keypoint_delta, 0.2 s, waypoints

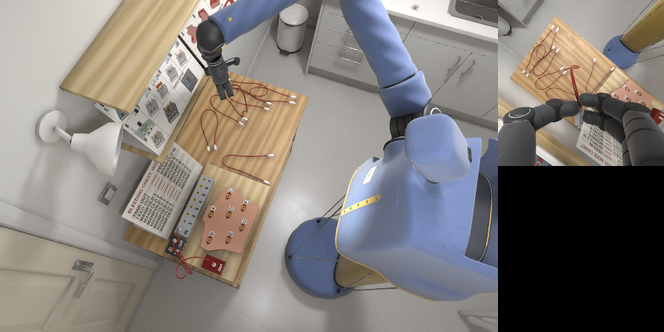R -98 1086 776, 14 99 3, 23 0 -97, 1, tips 0 -14 158, 15 6 159, -15 13 161. Base. Camera 2438, 0 93 38, 100 0 0

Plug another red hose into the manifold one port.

R500500500500500496498500505t500511494i500493496m500489494 B500500500
